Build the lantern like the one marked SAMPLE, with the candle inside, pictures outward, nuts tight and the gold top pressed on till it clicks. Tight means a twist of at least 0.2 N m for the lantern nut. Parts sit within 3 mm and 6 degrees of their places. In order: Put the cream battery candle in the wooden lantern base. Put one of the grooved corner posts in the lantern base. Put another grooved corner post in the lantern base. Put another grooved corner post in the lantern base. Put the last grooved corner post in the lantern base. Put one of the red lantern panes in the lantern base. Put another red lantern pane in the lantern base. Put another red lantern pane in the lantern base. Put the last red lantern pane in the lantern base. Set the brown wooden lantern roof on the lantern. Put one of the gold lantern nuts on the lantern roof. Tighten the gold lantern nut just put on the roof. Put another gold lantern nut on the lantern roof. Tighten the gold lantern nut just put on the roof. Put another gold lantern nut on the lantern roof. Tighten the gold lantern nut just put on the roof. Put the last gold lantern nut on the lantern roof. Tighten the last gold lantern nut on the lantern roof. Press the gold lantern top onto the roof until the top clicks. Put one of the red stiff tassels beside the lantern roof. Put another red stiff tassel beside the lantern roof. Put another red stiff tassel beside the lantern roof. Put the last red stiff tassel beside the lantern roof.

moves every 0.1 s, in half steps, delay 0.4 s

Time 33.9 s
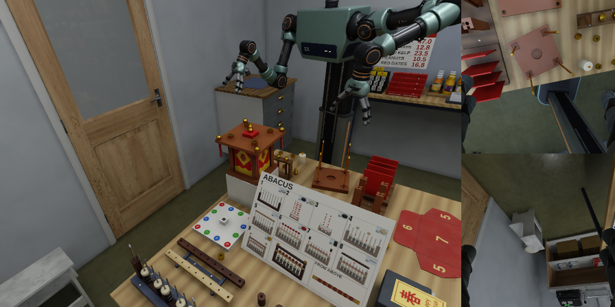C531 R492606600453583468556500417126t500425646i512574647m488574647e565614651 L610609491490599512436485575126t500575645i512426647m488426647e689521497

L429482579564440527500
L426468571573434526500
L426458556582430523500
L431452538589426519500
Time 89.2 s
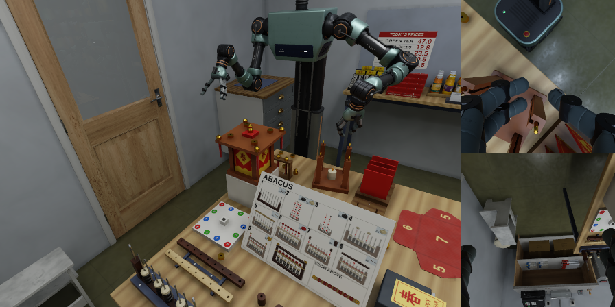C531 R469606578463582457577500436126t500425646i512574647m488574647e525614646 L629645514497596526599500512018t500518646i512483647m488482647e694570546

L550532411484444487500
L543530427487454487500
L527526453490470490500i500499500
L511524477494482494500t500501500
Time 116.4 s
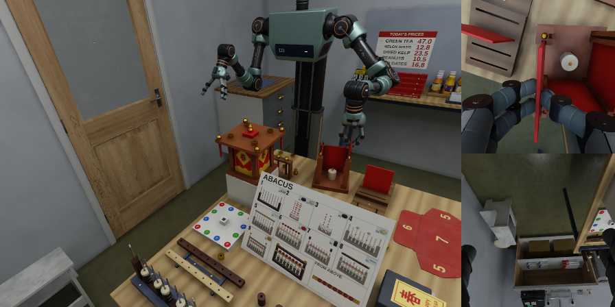C531 R469606578463583457577500436126t500425646i512574647m488574647e525614646 L621647493508600498408508539000t500509644i512493646m488493646e674596549

L500514503
L500514503
hold
hold
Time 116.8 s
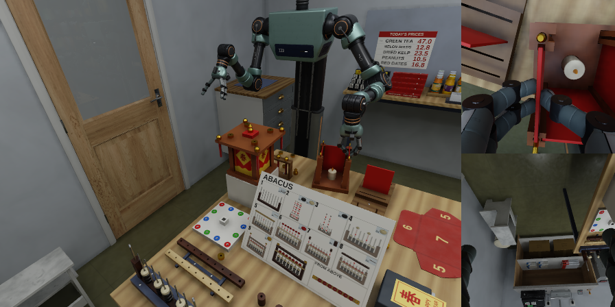C531 R469606578463583457577500436126t500425646i512574647m488574647e525614646 L621659493508600498408508539000t500509644i512493646m488493646e669602555

hold
hold
hold
Lt500491496i500507497m500508497
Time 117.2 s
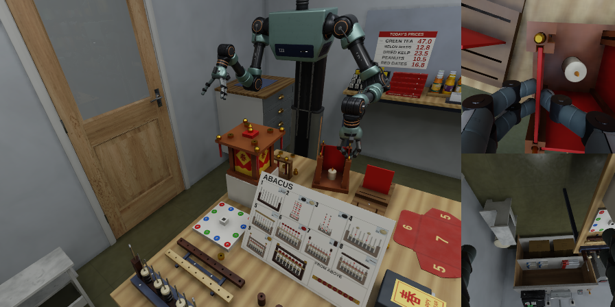C531 R469606578463582457577500436126t500425646i512574647m488574647e525614646 L621661494508600498408508539000t500508644i512493646m488493646e668603555

Lt500499500i500501500m500501500
Lt500501500i500499500m500499500
Lt500503500i500497500m500497500
L501498501t500503499i500496499m500496499
Lt500503500
Li500497500m500496500
Li500497501
L500488503t500502501
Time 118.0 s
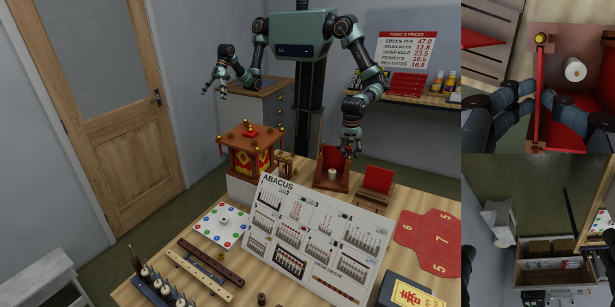C531 R469606578463583457577500436126t500425646i512574647m488574647e525614646 L621661493508600498408508539004t500511645i512491646m488491647e668603555

L500470503
L503460500500506500500t500503500i500498500m500498500
L507462496501516501500t500502500
L516470484504538501500
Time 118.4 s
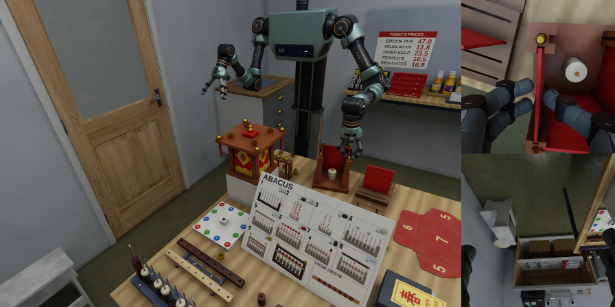C531 R469606578463583457577500436126t500425646i512574647m488574647e525614646 L621660493508600498408508539010t500514645i512487646m488487646e669603555

L528482472507564499500
L537492460510582499500
L541496456511594497500
L541498456510600496500
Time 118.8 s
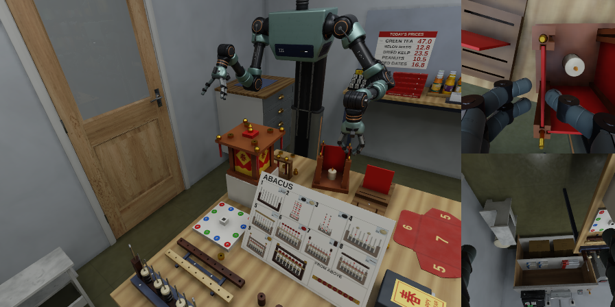C531 R469606578463582457577500436126t500425646i512574647m488574647e525614646 L622654492507600498412507547014t500516645i512485646m488485646e671600553

L541500456508602494500
L541502453506602492500
L541504456504600490500
L538504459504596490500
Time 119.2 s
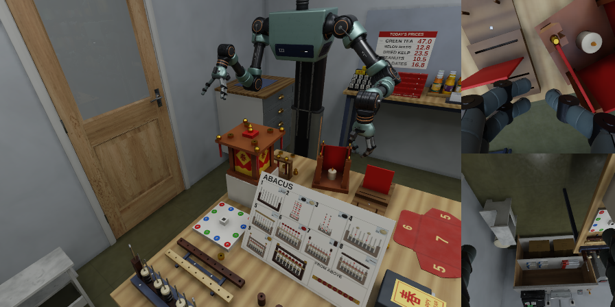C531 R469606578463583457577500436126t500425646i512574647m488574647e525614646 L630652484508600501454503589014t500516645i512485646m488485646e673595547

L534504466501584490500
L526510475500566492500
L517516486500540494500
L508514494500520497500
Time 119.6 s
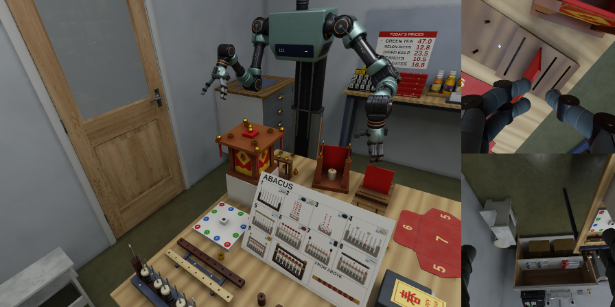C531 R469606578463583457577500436126t500425646i512574647m488574647e525614646 L638653474513599498524499597014t500516645i512485646m488485646e672593544

hold
hold
hold
L500510503496500504500
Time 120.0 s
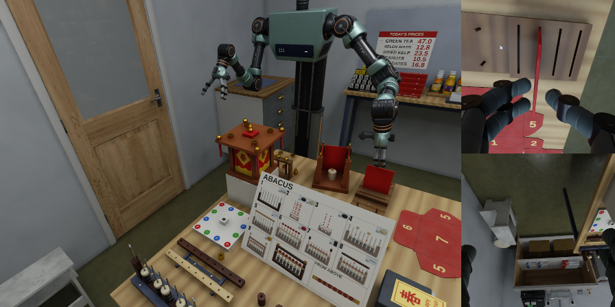C531 R469606578463582457577500436126t500425646i512574647m488574647e525614646 L643656468516598493561496579014t500516645i512485646m488485646e671593543

L500524503492500506500t500497500i500503500m500503500
L501532504t500496500i500504500m500504500
L499528504m500504500
L499516504t500496500i500504500m500504500
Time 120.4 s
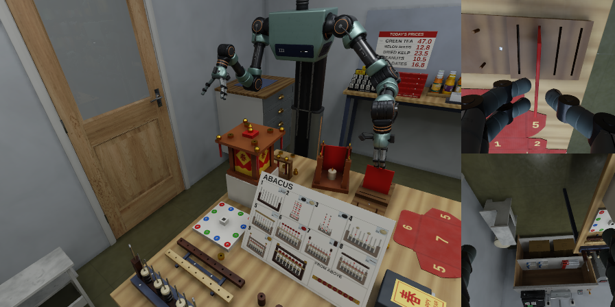C531 R469606578463583457577500436126t500425646i512574647m488574647e525614646 L643658468515598491562497578014t500516645i512485646m488485646e671593544

Lt500496500i500504500m500504500
L500498503t500496500i500504500m500504500
Lt500496500i500504500m500505500
Lt500501500i500502500m500499500
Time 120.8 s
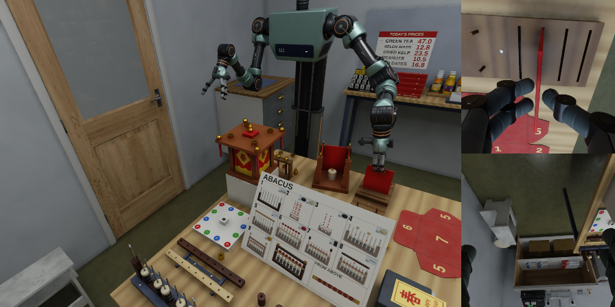C531 R469606578463582457577500436126t500425646i512574647m488574647e525614646 L643664468514598489562500578007t500513645i512488646m488489646e671595545

Lt500493497i500505498m500505498
Lt500485492i500511494m500511494
Lt500479488i500515492m500516492
Lt500481490
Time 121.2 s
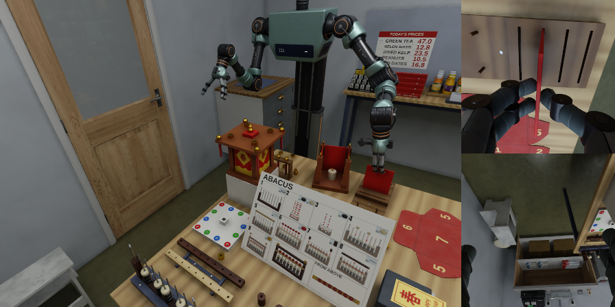C531 R469606578463582457577500436126t500425646i512574647m488574647e525614646 L643664468514598489562500578001t500510646i512491647m488491647e670595546

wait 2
L500478503
L500460503500502500500
L494452503500512500500
L486452506500528500500
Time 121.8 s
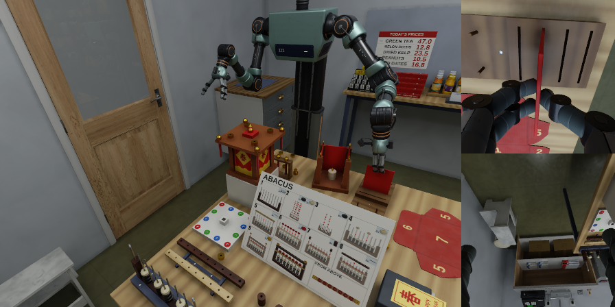C531 R469606578463583457577500436126t500425646i512574647m488574647e525614646 L643664468514598489562500578000t500508644i512493646m488493646e670595546

L470452504500554500500
L456450504500580500500
L449452506499594499500
L446452506499598499500
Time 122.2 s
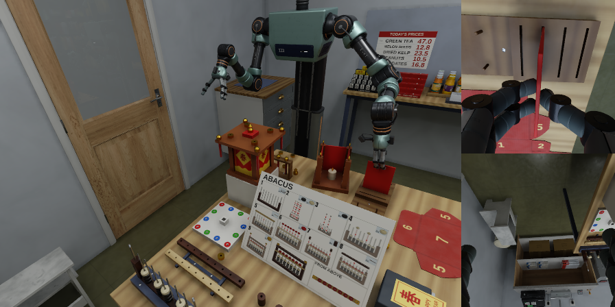C531 R469606578463583457577500436126t500425646i512574647m488574647e525614646 L642657468513598488567500575000t500508644i512493646m488493646e674592544

L446452506499598499500
L446450506499600499500
L449452508499600499500
L450452507499600499500
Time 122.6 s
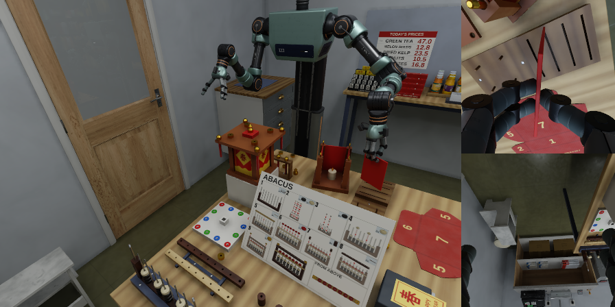C531 R469606578463583457577500436126t500425646i512574647m488574647e525614646 L633647468505598482597500526000t500508644i512493646m488492646e677589544

L449452508496600499500
L445454510497600500500
L442456515497600500500
L443456523499600501500
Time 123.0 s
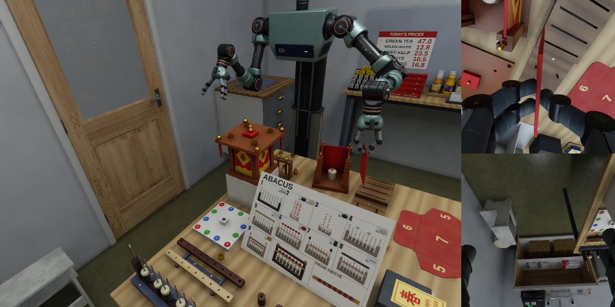C531 R469606578463583457577500436126t500425646i512574647m488574647e525614646 L622638469493598482590499456000t500508644i512493646m488492646e676587541

L449454537501600501500
L459458549507594499500
L473468555510578496500
L486478554510564496500
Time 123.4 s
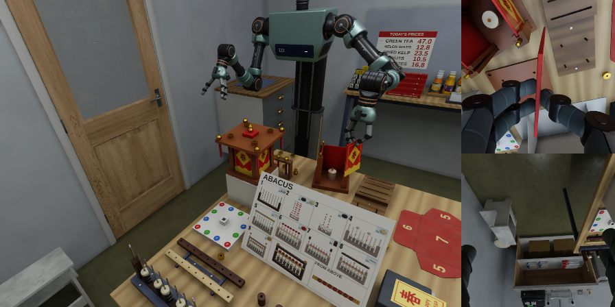C531 R469606578463583457577500436126t500425646i512574647m488574647e526614646 L610629471482598489538497408000t500508644i512493646m488492646e668589537

L496494541507542496500
L500504528504524496500
L500506517503512497500
hold
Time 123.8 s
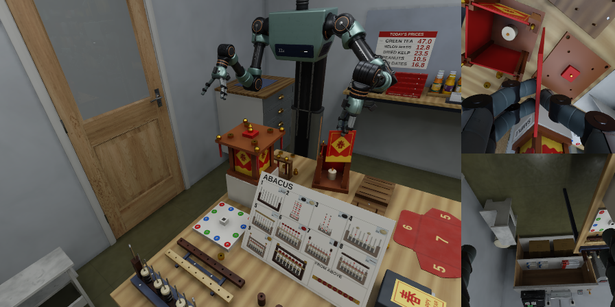C531 R469606578463583457577500436126t500425646i512574647m488574647e526614646 L603622479481598505482501402000t500508644i512493646m488492646e661591535

hold
hold
L501498501
L501502501497498500500
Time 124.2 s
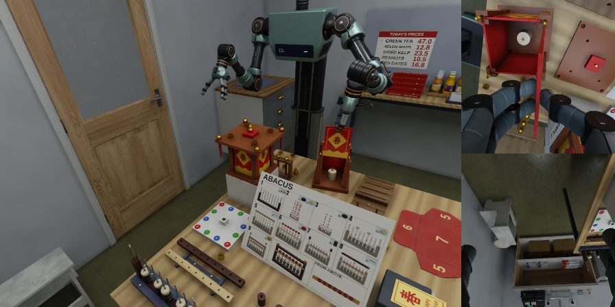C531 R469606578463583457577500436126t500425646i512574647m488574647e526614646 L602622486486598512461506408000t500508644i512493646m488492646e658593536

L501506501
L501508501
L500506503
L500506503
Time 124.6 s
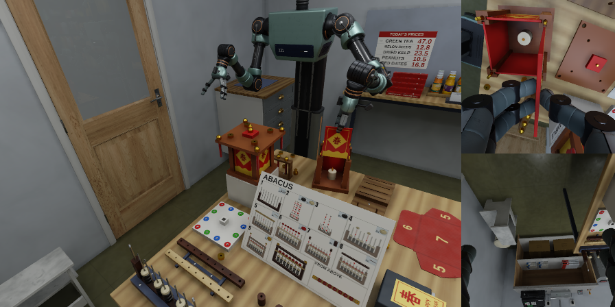C531 R469606578463583457577500436126t500425646i512574647m488574647e526614646 L602622485486598512461506408000t500508644i512493646m488492646e658593536

L501508504
L501508504
L500496503
hold
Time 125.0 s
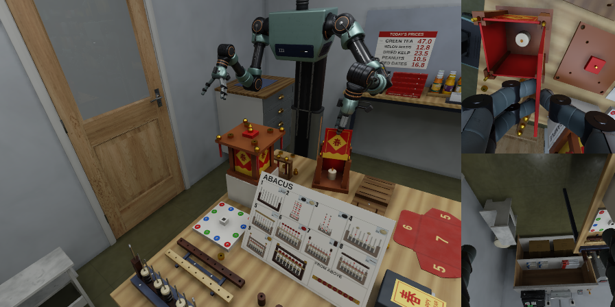C531 R469606578463583457577500436126t500425646i512574647m488574647e525614646 L602624485486598511462505408000t500508644i512493646m488492646e659593537

hold
hold
hold
hold
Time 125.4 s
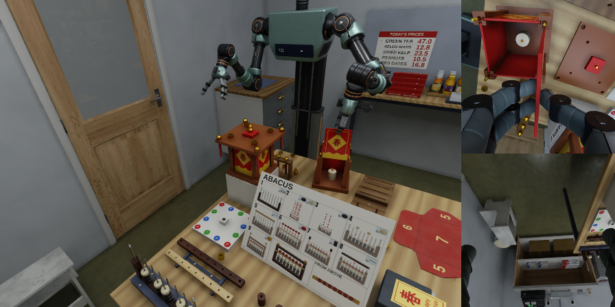C531 R469606578463582457577500436126t500425646i512574647m488574647e526614646 L602624485486598511462505408000t500508644i512493646m488493646e658593537

L503488508
L504482507
L503484506
L500492503
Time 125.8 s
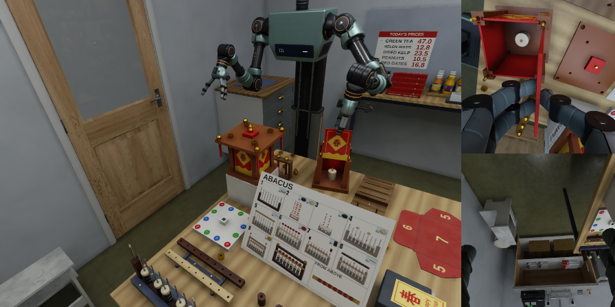C531 R469606578463583457577500436126t500425646i512574647m488574647e525614646 L602625485486598511462505408000t500508644i512493646m488493646e658593537

hold
hold
L500498503
L500502503500502500500
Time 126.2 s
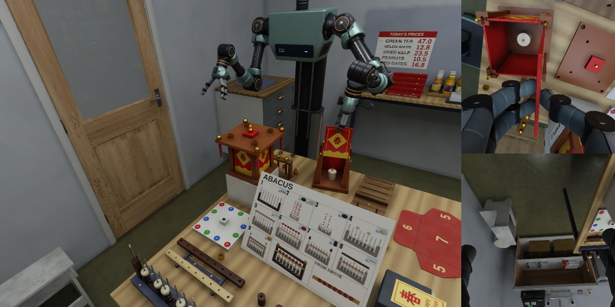C531 R469606578463583457577500436126t500425646i512574647m488574647e526614646 L603622486486598511462505408000t500508644i512493646m488493646e659592536

L499504501
L499506501
L499506504
L500508506
L501508504
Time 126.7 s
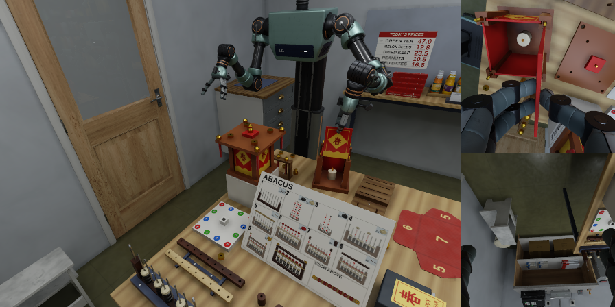C531 R469606578463582457577500436126t500425646i512574647m488574647e526614646 L602623486486598512461505408000t500508644i512493646m488493646e659593536

L500506503
L500506503
hold
hold
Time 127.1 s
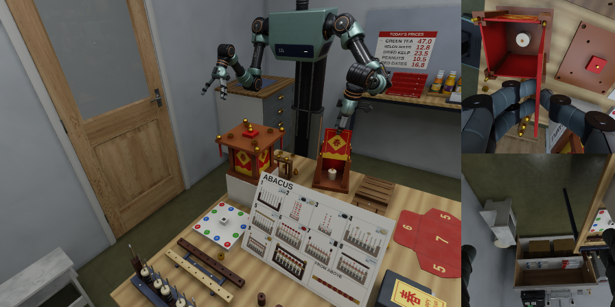C531 R469606578463583457577500436126t500425646i512574647m488574647e526614646 L602625486486598512461505408000t500508644i512493646m488493646e659593537

L500496503500500500500
hold
L500500503
L501516504
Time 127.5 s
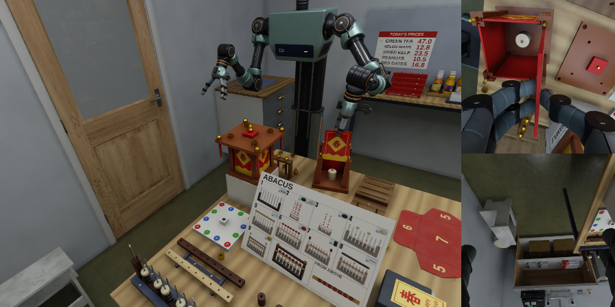C531 R469606578463583457577500436126t500425646i512574647m488574647e525614646 L602626485486598512461505408000t500508644i512493646m488493646e658594537

L501536504
L500564503
L500586503
L500596503
L500590503500500500500
L500574503
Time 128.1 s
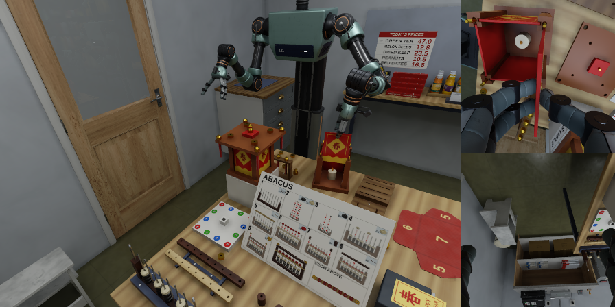C531 R469606578463583457577500436126t500425646i512574647m488574647e525614646 L602630485486598512461505408000t500508644i512493646m488493646e658595539

L501556504
L501534504
L501522504
L500516503
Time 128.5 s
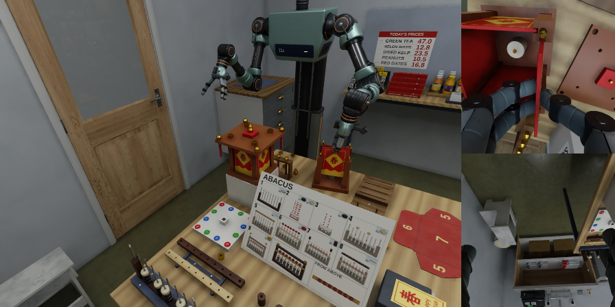C531 R469606578463583457577500436126t500425646i512574647m488574647e525614646 L602652485486598513461506408000t500508644i512493646m488493646e654602545

L500514503
hold
hold
Lt500486493i500511495m500511495
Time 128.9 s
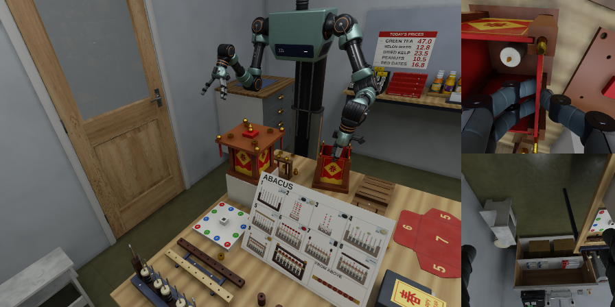C531 R469606578463583457577500436126t500425646i512574647m488574647e525614646 L602659486486598512461506408000t500508644i512493646m488493646e653603546

L501498501t500495498i500504499m500504499
Lt500501500i500499500m500499500
Lt500502500i500498500m500498500
Lt500503500i500497500m500497500
Lt500503500i500497500m500497500
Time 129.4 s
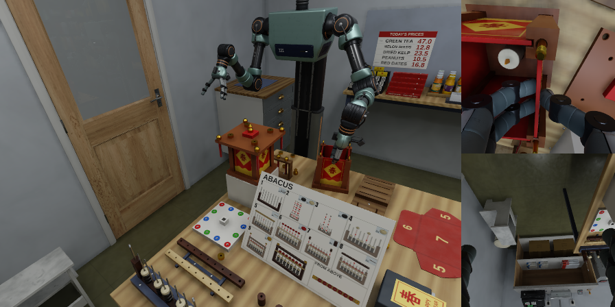C531 R469606578463583457577500436126t500425646i512574647m488574647e526614646 L602661486486598512461506408000t500508645i512492646m488492646e652604546

hold
Lt500502500i500497500m500497500
L500492503t500502500
L500478503t500502500
L500460503i500499500m500499500
L500440503
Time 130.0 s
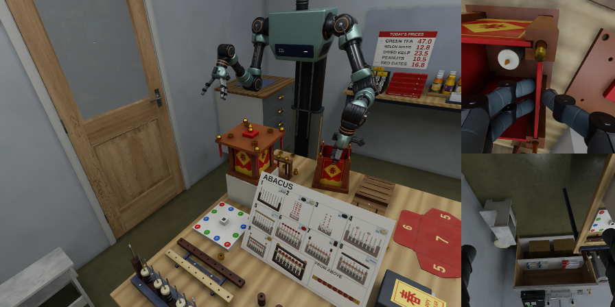C531 R469606578463583457577500436126t500425646i512574647m488574647e525614646 L602661485486598512461506408007t500512645i512489646m488488646e652604546

L500434503
L500446503
L500464503
hold
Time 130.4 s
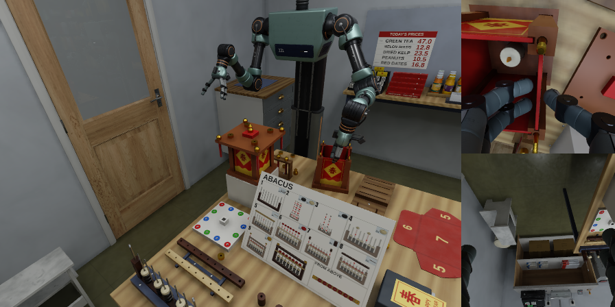C531 R469606578463583457577500436126t500425646i512574647m488574647e526614646 L602657485486598512461506408011t500515645i512486646m488486646e653603546

hold
L500498503
hold
B500501499
